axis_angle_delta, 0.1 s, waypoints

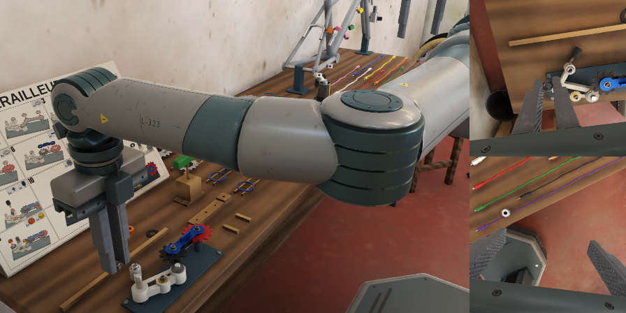R 326 -500 1009, 0 0 -100, -56 -83 0, 128. L 449 737 870, 0 0 -100, 0 -100 0, 16. Base. Camera 3 1075 1323, 49 -74 -46, -83 -56 0

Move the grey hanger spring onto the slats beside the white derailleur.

right position: 0.0 0.0 0.0
left position: 3.3 2.2 -5.0; rotation: 0.18 0.14 -0.97 0.7; gripper: 1.3
base: 0.0 0.0 0.0
